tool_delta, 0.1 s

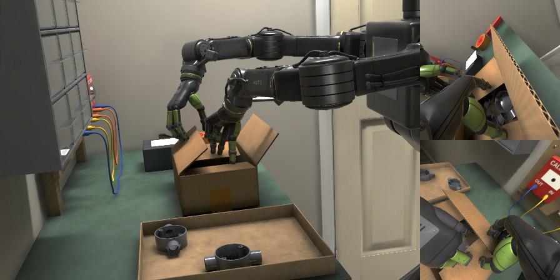R -67 295 1277, 29 95 -11, -82 19 -54, 49, tips 15 14 124, 21 78 125, 4 80 125, -13 80 122, -27 82 109. L 7 349 1216, -23 97 -8, 31 0 -95, 96, tips 19 9 123, 23 -98 126, 6 -105 125, -10 -41 66, -21 -39 60. Base. Camera 450, -2 24 97, 100 8 0

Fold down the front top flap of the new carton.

R498500504501500501497t500500500i500499500m500496500r500500500l500500500 L498508480500500500474t496485502i500511500m500512500r500500500l500500500 B500500500
